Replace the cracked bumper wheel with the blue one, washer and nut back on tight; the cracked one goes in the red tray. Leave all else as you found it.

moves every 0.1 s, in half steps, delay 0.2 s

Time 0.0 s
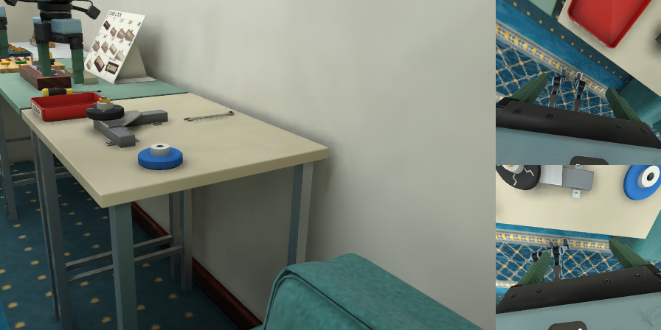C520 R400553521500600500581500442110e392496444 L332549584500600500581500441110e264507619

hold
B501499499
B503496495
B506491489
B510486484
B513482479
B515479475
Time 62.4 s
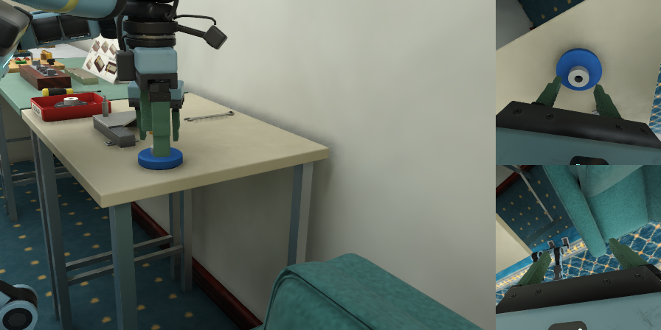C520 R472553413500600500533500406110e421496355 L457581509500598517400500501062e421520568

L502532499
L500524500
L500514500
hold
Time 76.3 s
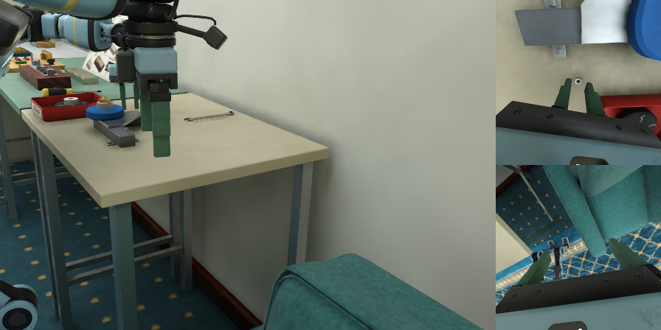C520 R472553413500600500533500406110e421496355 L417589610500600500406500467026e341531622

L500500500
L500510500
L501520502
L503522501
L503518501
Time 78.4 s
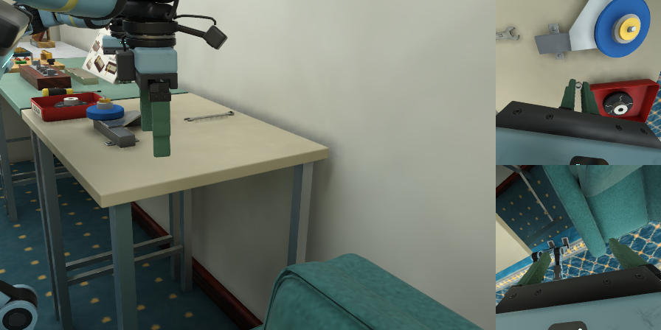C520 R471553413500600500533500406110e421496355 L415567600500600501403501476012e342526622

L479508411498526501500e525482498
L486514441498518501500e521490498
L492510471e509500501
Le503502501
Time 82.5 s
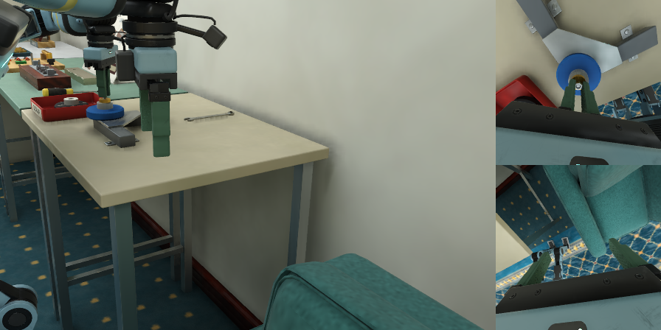C520 R471553413500600500533500406110e421496355 L409572574500600500475500403012e350528622

hold
hold
L501502502500500500510
L501502502500500500508
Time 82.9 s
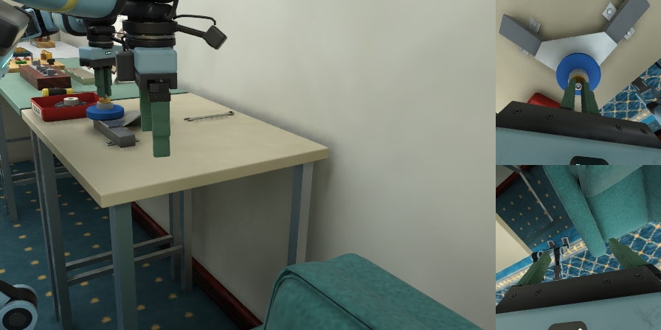C520 R471553413500600500533500406110e421496355 L409572574500600500447500415012e349528622

hold
hold
L500498500500490500500
L500500500502450499500
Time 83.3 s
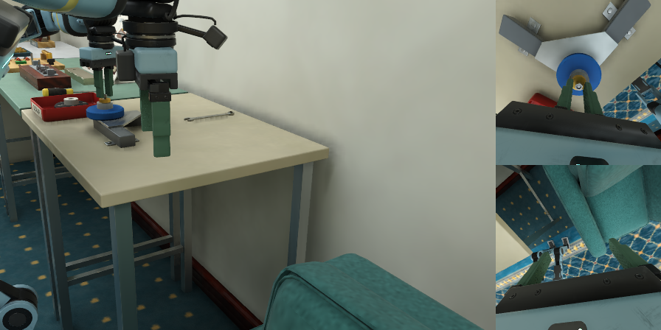C520 R472553413500600500533500406110e421496355 L409572574500600500447500415020e349528622

L500500500502408499500
L500500500500388500500e497494499
L502500499500386500500
L502500499500384500500
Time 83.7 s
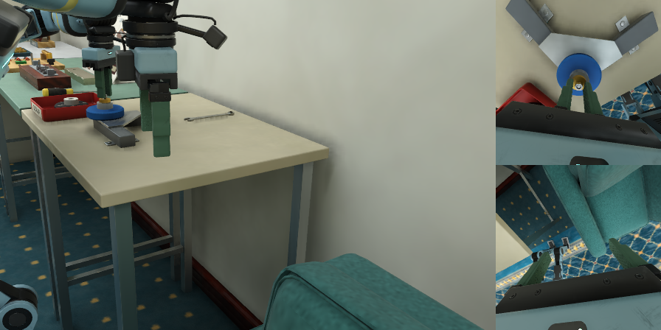C520 R472553413500600500533500406110e421496355 L409572574500600500481500402020e350528622

L499500498500384500500e497496499
L500500500502384499500
L500500500502384499500
L500500500500386500500
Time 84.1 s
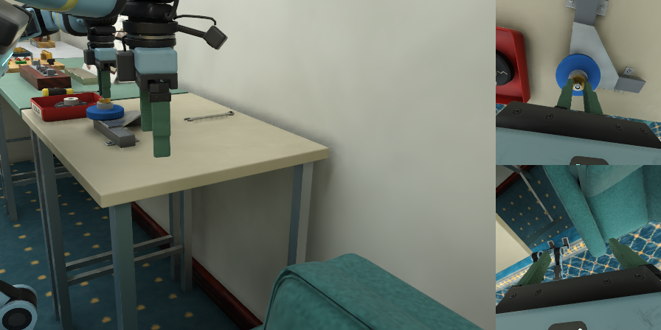C520 R472553413500600500533500406110e421495355 L409572574500600500562500422020e349527622

L500500500500384500500e496494500
L500500500500384500500
L500500500502384499500
L500500500502384499500
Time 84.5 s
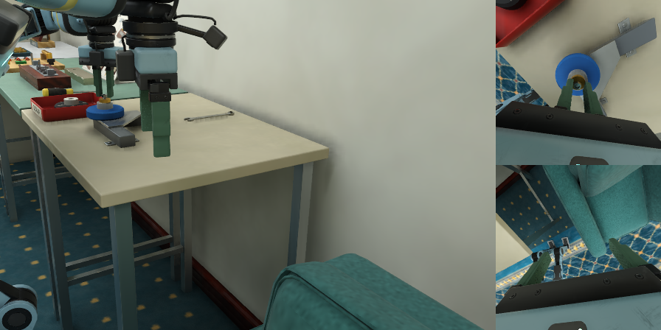C520 R472553413500600500533500406110e421495355 L409572574500600500600500498020e349526622

Re498500501 L500500500500386500500e497492499
L500500500500384500500
L500498500502384499500
L500500500502384499500
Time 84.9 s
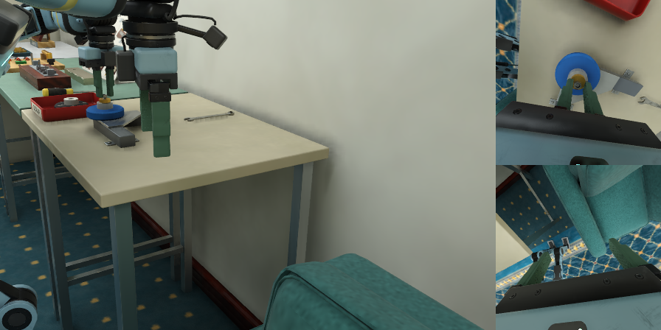C520 R472553413500600500533500406110e421495355 L409572574500600500566500575020e349526622

L500502500500386500500e497494499
L500500500500384500500
L502498499502384499500
L501500497500384500500
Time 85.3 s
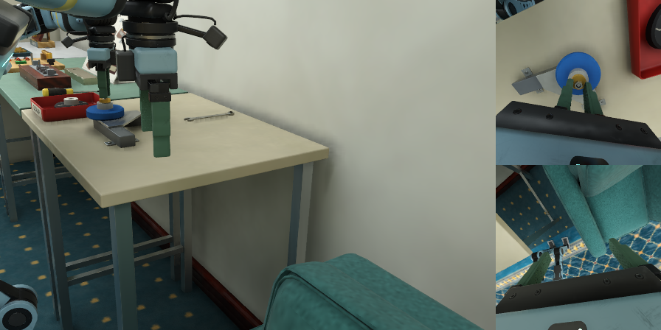C520 R472553413500600500533500406110e421495355 L409572574500600500485500599020e349525622

L500500500500386500500e501494497
L500500500500386500500
L500500500502394499500
L500500500500432500500
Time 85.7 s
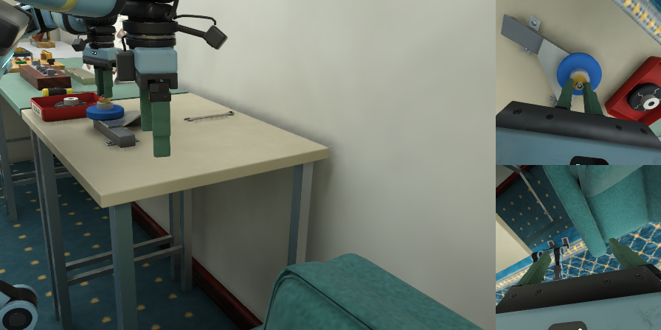C520 R472553413500600500533500406110e421496355 L409572574500600500414500551020e349524622

L500500500500476500500
hold
hold
L500500500500502500480
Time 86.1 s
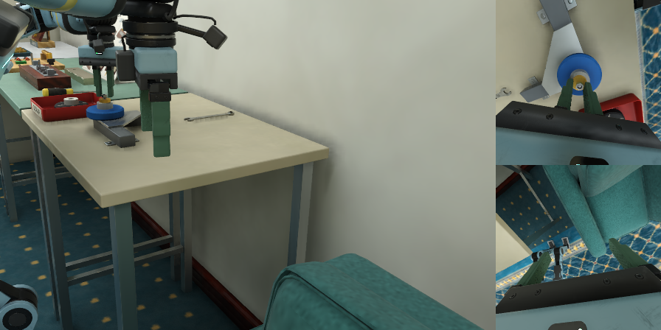C520 R472553413500600500533500406110e421496355 L409572574500600500400500502020e349524622

hold
L502500499500500500500
hold
L504500500499508498500
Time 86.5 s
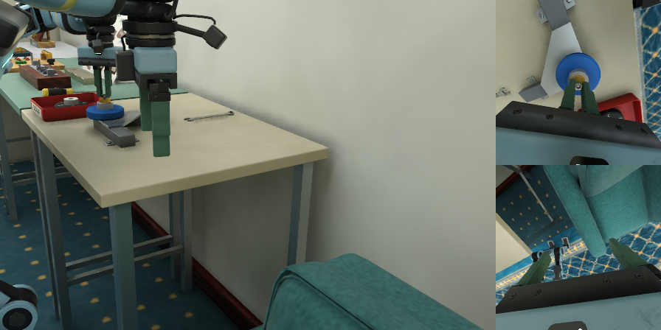C520 R471552413500600500533500406110e421496355 L408572574500600500400500503012e349524622

L504500500499548498500
L504500500499592498500e498500501
L504500500499612498500
L504500500499618498500
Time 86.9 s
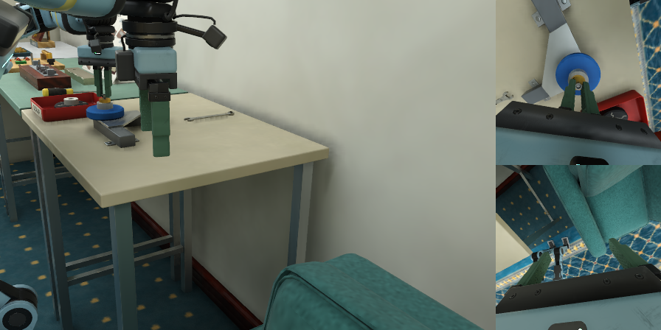C520 R471553413500600500533500406110e421496355 L408572574500600500402500517012e349525622

L504500500499616498500e501498497
L504500500497616499500
L504500500497618499500
L504500500499618498500
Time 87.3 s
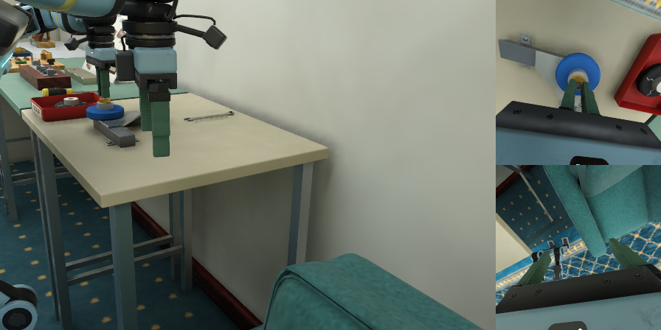C520 R471553413500600500533500406110e421496355 L408572574500600500448499586012e349525622

L506500499499618498500e504498498
L506500498499618498500
L506500498499618498500
L504500498497618499500
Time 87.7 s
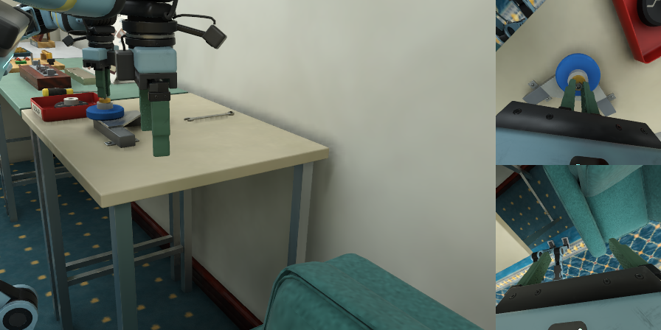C520 R471552413500600500533500406110e421496355 L408572574499600500533500595012e349525622

L504500498497616499500e496502502
L504500498497616499500
L504500498497618499500
L504500498498616501500
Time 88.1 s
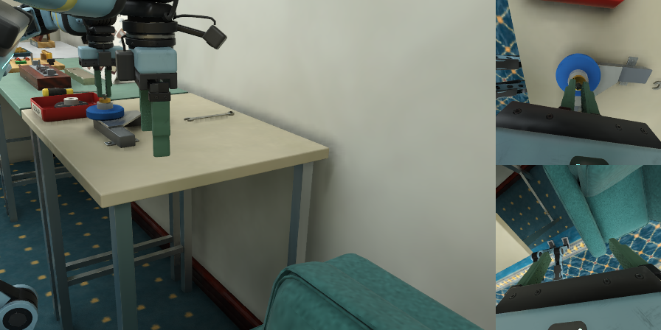C520 R471552413500600500533500406110e421495355 L408572574500600500593500536012e349526622

L504500498500618500500e502500499
L504500498497618499500
L504500498497616499500
L504500498499616498500e499496498
